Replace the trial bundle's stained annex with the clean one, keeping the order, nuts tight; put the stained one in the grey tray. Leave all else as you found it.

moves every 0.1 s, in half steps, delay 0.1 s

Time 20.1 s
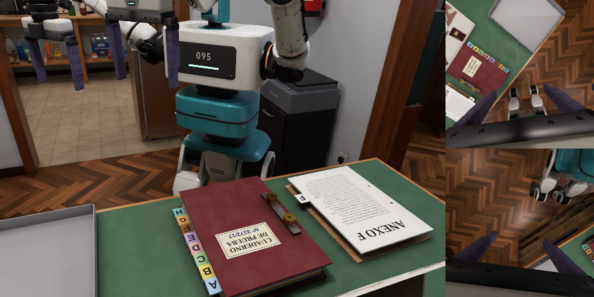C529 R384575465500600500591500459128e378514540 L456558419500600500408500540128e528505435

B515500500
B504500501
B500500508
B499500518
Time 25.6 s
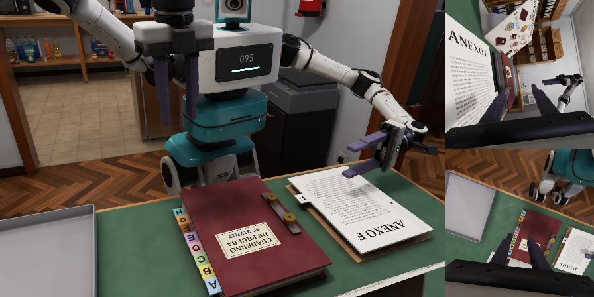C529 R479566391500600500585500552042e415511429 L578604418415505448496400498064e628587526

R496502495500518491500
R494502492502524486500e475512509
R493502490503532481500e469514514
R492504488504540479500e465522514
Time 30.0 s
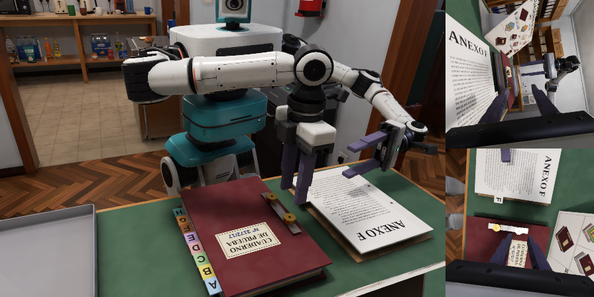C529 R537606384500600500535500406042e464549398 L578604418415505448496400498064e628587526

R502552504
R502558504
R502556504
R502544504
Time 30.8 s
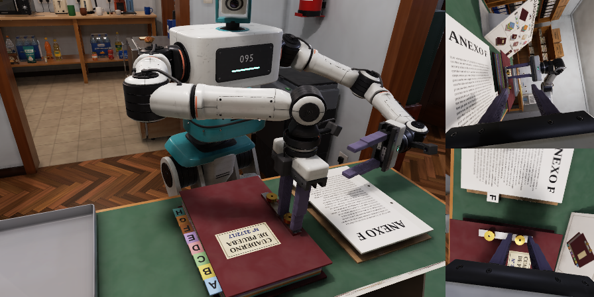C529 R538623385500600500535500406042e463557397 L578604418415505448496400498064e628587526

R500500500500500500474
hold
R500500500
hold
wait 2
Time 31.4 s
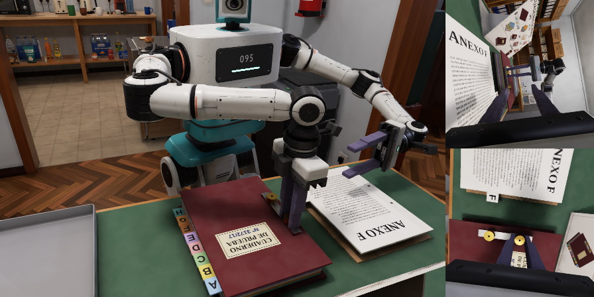C529 R538623385500600500535500406026e463557397 L578604418415505448496400498064e628587526

R500500500500494500500
R500500500500458500500
R500500500500420500500
R500500500498402501500
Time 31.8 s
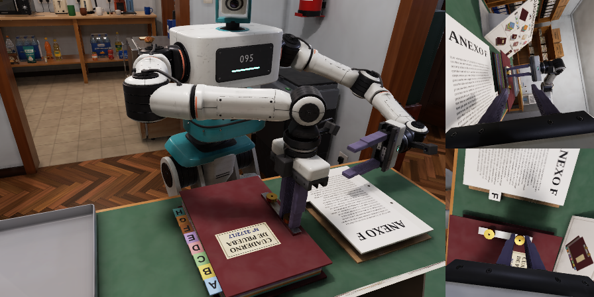C529 R538623385500600500548500412026e463557397 L578604418415505448496400498064e628587526

R500500500498400501500
R500500500500400500500
R500500500500400500500
R500500500500400500500
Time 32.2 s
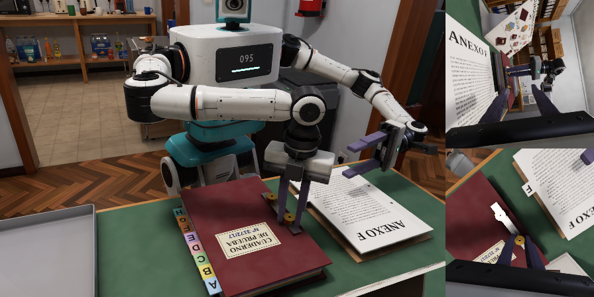C529 R538623385500600500597500478026e464558397 L578604418415505448496400498064e628587526

R500500500500400500500
R500500500500400500500
R500500500500400500500
R500500500500400500500e500496500
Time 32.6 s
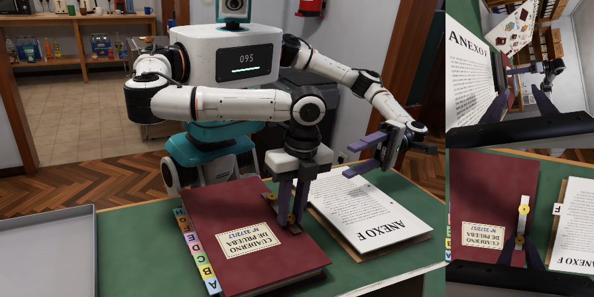C529 R538623385500600500586500551026e464558397 L578604418415505448496400498064e628587526

R500500500500406500500
R500500500500442500500
hold
R500500500500498500500
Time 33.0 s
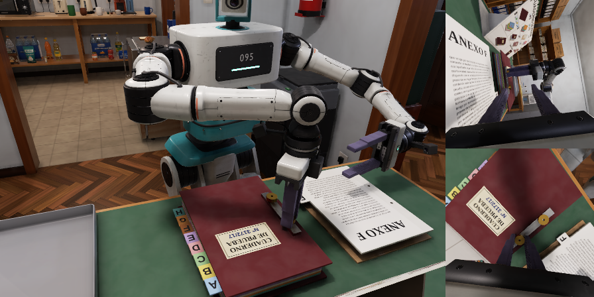C529 R538623385500600500547500588026e464558397 L578604418415505448496400498064e628586526

hold
R500500500500500500512
hold
hold
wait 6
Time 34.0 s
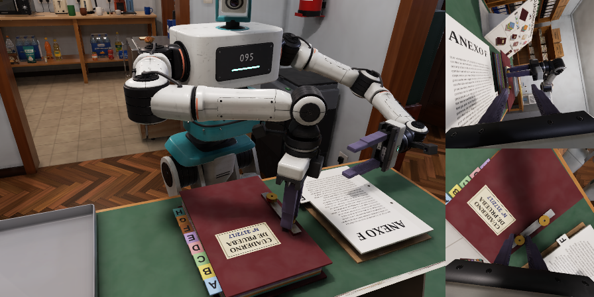C529 R538623385500600500547500588038e464558397 L578604418415505448496400498064e628586526

R497500493
R492498488
R483498497
R476498504
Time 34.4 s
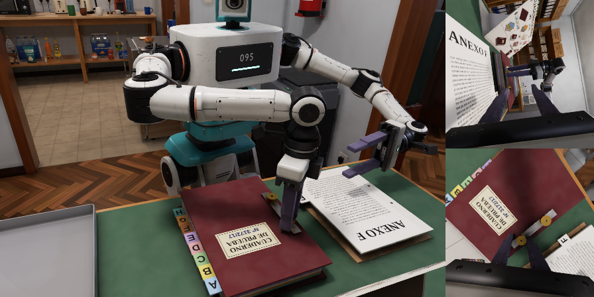C529 R537622384500600500547500588038e462558397 L578604418415505448496400498064e628586526

R470500501
R467500491
R470500476
R480500465
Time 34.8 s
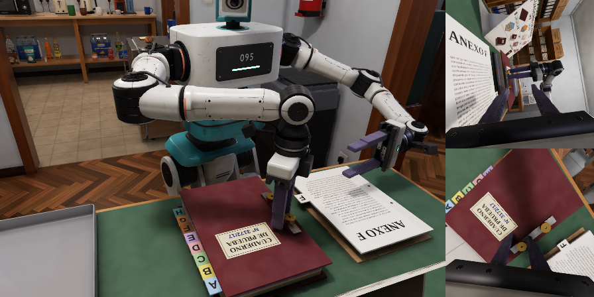C529 R531622385500600501546499589039e457558397 L578603418415505448496400498064e628586526

R497500464
R508500470
R521500473
R530500480
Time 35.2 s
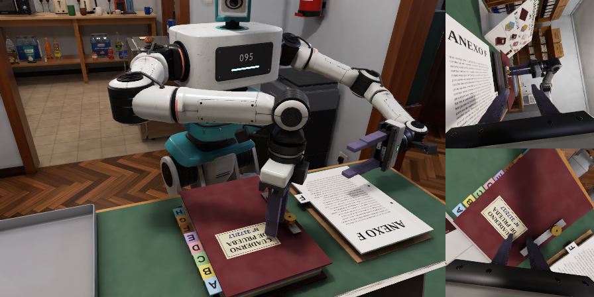C529 R529622378499600501547500588038e459558397 L578604418415505448496400498064e628586526

R534500487
R533500491
R533502500
R533502509
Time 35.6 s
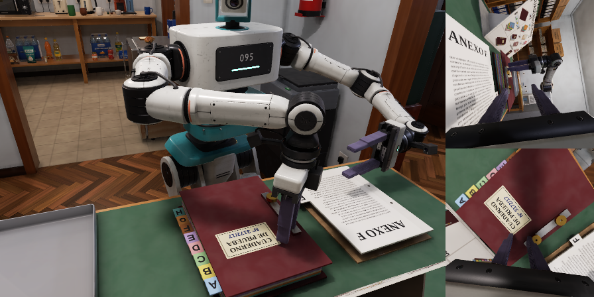C529 R535622374499600500547500588037e464558397 L578604418415505448496400498064e628586526

R530502524
R521502532
R507502534
R493502534
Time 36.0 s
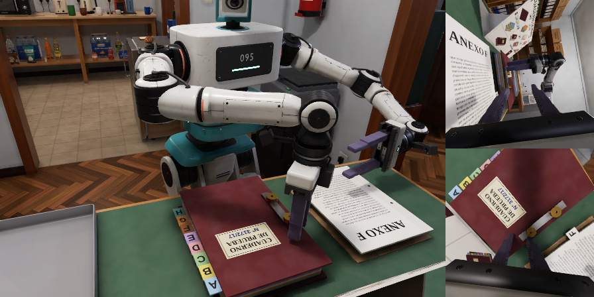C529 R541622378500600499547501588037e468558398 L579604418415505448496400498064e628586526

R476502530
R467502519
R466502513
R469502510
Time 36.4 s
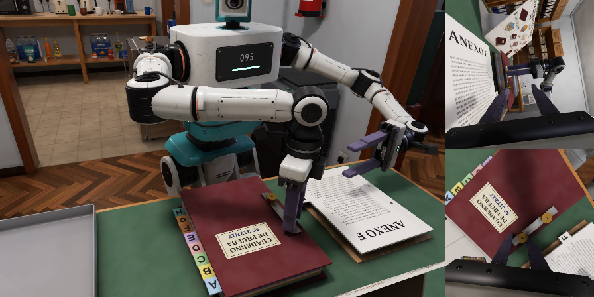C529 R537622384501600500547500588038e462558397 L578604418415505448496400498064e628586526

R468502501
R467500491
R470500476
R480500465
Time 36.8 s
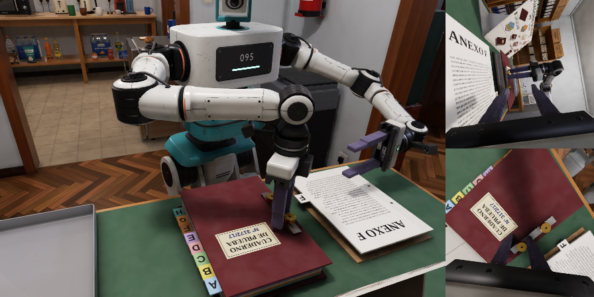C529 R532622385500600501546499589039e458558397 L578604418415505448496400498064e628586526

R495502465
R508502470
R521502473
R530502480
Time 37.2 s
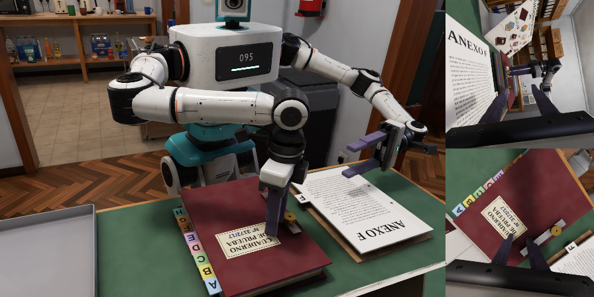C529 R529622379499600501546500589038e457558397 L578603418415505448496400498064e628586526

R534502487
R533500491
R532500499
R533500509
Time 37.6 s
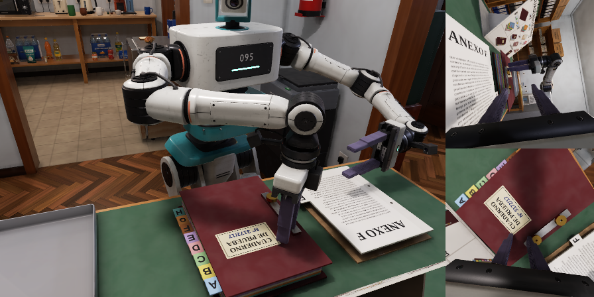C529 R535622374499600500547500588037e466558398 L578604418415505448496400497064e628586526

R530502524
R521502532
R507502534
R493502534
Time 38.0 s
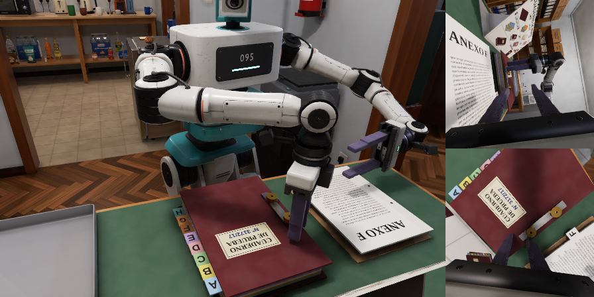C529 R541622378500600499547501588037e468558398 L579604418415505448496400498064e628586526

R476502530
R468502521
R466500513
R467500510e468494497
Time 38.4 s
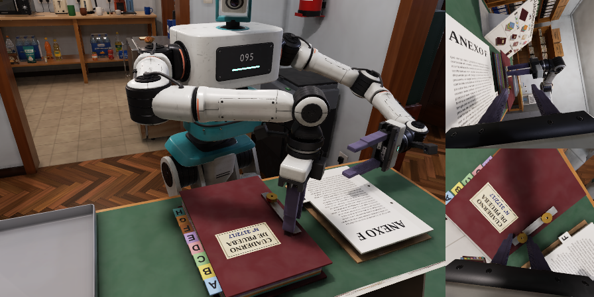C529 R537622384501600500547500588038e462558397 L578604418415505448496400498064e628586526

R468500501e471492498
R469500490
R471500476
R480502465
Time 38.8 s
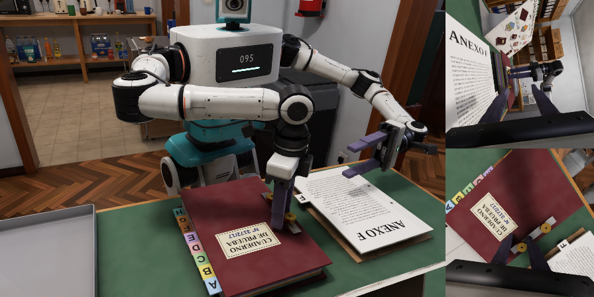C529 R531622385500600501546499589039e457558397 L578604418415505448496400498064e628587526

R497502464
R508500470
R521500473
R530502480
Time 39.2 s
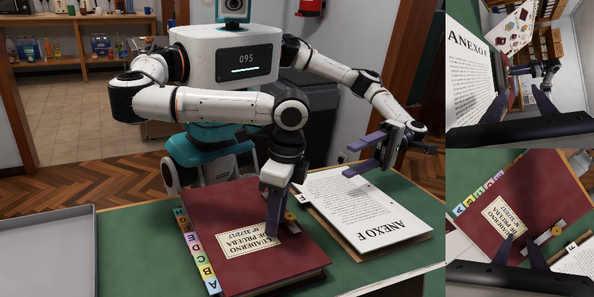C529 R529622378499600501546500589038e457558397 L578603418415505448496400498064e628587526

R532502488
R531500490
R530500499
R531500510
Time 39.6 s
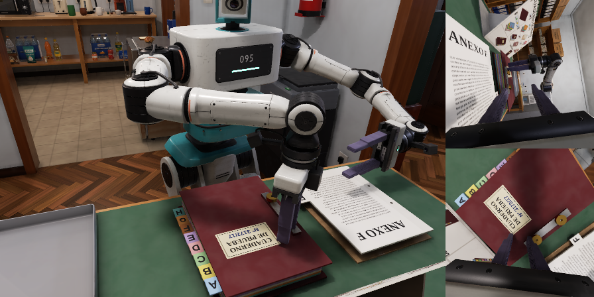C529 R536622374499600500547500588037e466558398 L578604418415505448496400497064e628587526

R526500523
R516500530
R503500531
R491502533
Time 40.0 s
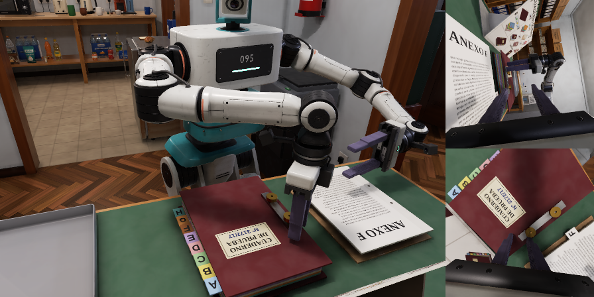C529 R541622378500600499547500588038e468558398 L579604418415505448496400498064e628587526

R478502523
R474500516
R484498514
R498496514
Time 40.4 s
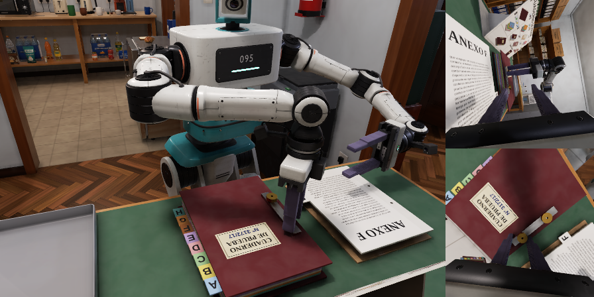C529 R537622383500600500547500588038e463558397 L578604418415505448496400498064e628587526

hold
hold
R500500500
R501500502500500500478
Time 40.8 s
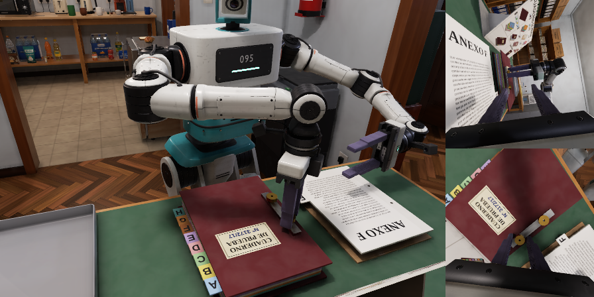C529 R538622385500600500547500588038e464558397 L578604418415505448496400498064e628587526

hold
hold
hold
hold
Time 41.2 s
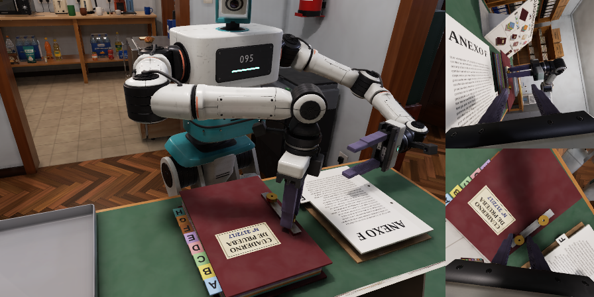C529 R538622385500600500547500588026e464557398 L578604418415505448496400498064e628587526

hold
R500500500500492500500
R500496500500476500500
R500496500500474500500
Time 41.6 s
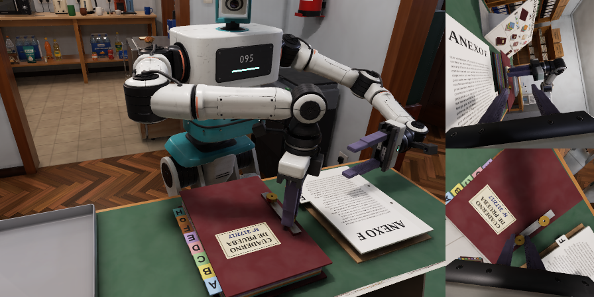C529 R538622385500600500542500591026e464557398 L578604418415505448496400498064e628587526

hold
R500498500
hold
hold
R500496500500510500500
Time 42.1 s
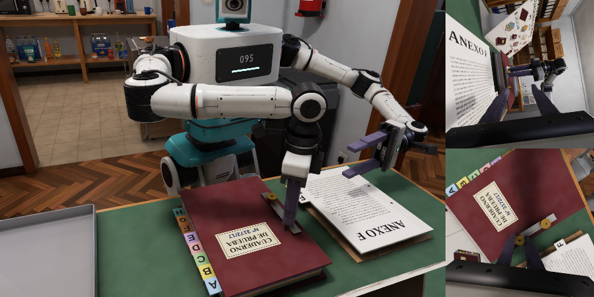C529 R538621385500600500534500594026e464557398 L578604418415505448496400498064e628587526

R500492500500522500500
R500484500500540500500
R502478499500558500500
R508480503500578500500
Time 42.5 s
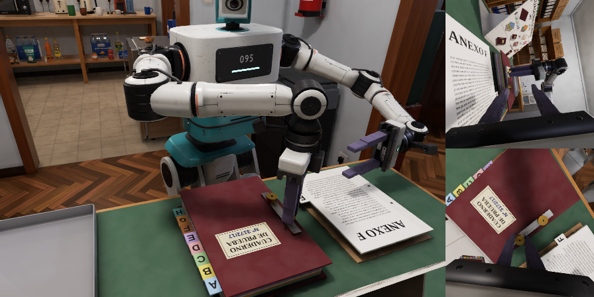C529 R538619385500600500555500583026e464556398 L578604418415505448496400498064e628587526

R514486507500592500500
R521494508500598500500
R526500510500600500500
R528504509500600500500e525492506
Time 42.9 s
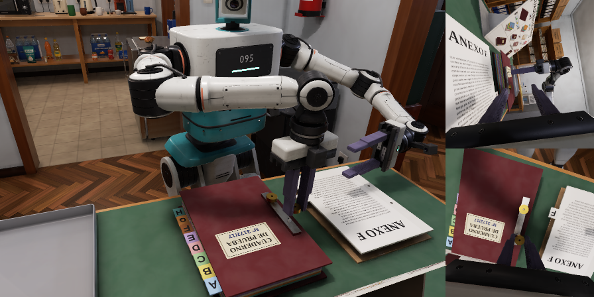C529 R541616386500600500596500528026e469555399 L578604418415505448496400498064e628587526

R528504509499600498500
R526506510501596497500
R522510510502588499500
R519512507500570500500
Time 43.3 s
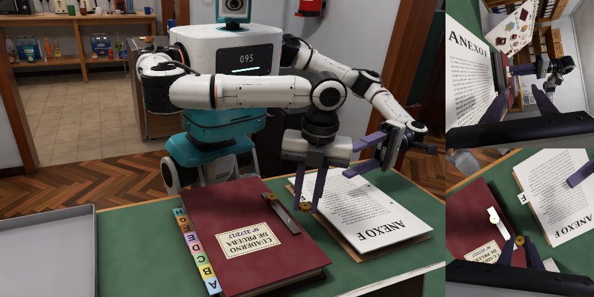C529 R547617389500600500590500456026e474554400 L578604418415505448496400498064e628587526

R513512505500554500500
R511512504500544500500
R511516504499538498500
R508526503499534498500
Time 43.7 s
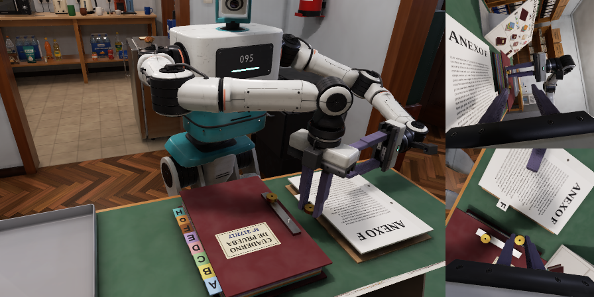C529 R550620390500600500567500426026e476555400 L578604418415505448496400498064e628587526

R505538502500534500500
R503554501500532500500
R501564502500526500500
R500556500500520500500
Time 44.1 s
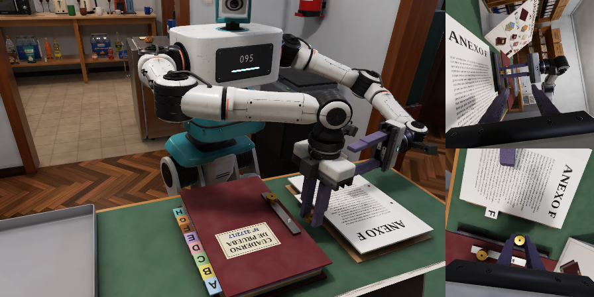C529 R551630390500600500544500410026e477561400 L578604418415505448496400498064e628587526

R500538500500516500516
R500520500
hold
hold
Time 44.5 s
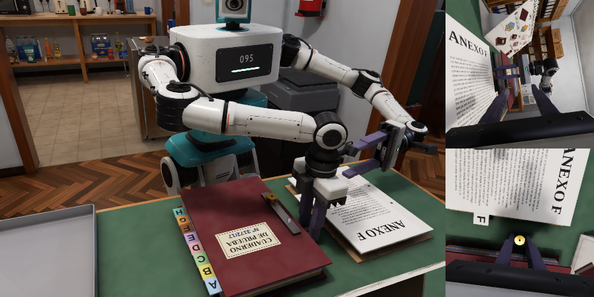C529 R551637390500600500535500406042e477564401 L578604418415505448496400498064e628587526

R500500500500500500500
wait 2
R500488500
R500472500
R500450500
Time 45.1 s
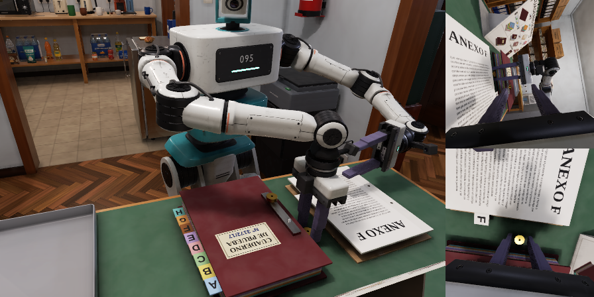C529 R551636390500600500535500406042e477563401 L578604418415505448496400498064e628587526

R498434501
R488422508
R474422516
R452444530
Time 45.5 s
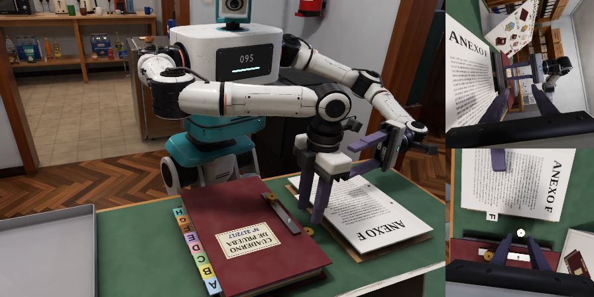C529 R550621391500600500535500406042e476557400 L578604418415505448496400498064e628587526

R436470542
R432490544
R438498541e438492493
R453500532
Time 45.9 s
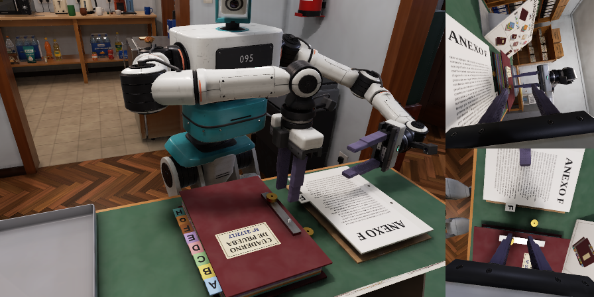C529 R535615401501600499535499406042e459552397 L578604418415505448496400498064e628587526

R470500520
R486502508
hold
hold
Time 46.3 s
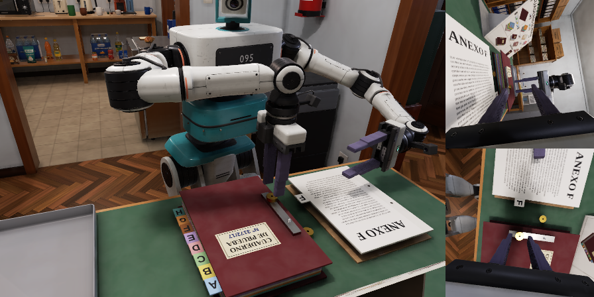C529 R531615404500600500535500406042e456552397 L578604418415505448496400498064e628587526

hold
R501516502
R501532502
R500538500
